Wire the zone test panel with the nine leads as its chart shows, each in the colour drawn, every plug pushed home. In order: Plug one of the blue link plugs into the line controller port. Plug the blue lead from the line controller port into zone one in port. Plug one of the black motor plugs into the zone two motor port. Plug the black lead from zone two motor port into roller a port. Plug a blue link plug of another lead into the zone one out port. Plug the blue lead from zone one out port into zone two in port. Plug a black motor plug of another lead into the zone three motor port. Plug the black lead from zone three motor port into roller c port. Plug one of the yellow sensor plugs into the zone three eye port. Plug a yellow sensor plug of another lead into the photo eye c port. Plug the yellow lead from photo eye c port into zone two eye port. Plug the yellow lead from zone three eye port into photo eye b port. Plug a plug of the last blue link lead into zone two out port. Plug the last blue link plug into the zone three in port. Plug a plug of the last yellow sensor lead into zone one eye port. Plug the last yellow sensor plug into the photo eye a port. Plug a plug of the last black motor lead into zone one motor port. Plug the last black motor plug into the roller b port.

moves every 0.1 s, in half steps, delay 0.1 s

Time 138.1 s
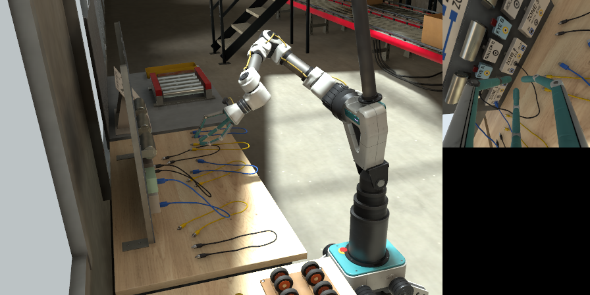C525 R472695690418556489556583507026t500481700i517510699m483509699e550625781

R505598586504506483500e506572569
R506598584504508483500e509572563
R506596573502506484500e508576557
R505590559502504488500e504574548
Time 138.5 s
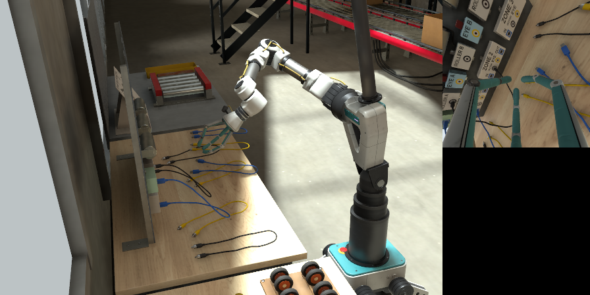C525 R472712705423564493563577506026t500481700i517510699m483509699e551637792

R503580540e502554532
R505574522
R503560507
R503536501
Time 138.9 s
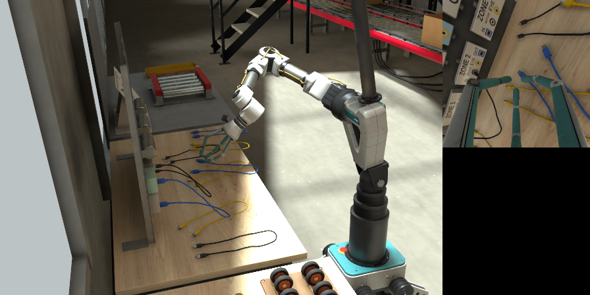C525 R473726712426567494566575505026t500481700i517510699m483509699e551645795

hold
R504500498
hold
hold
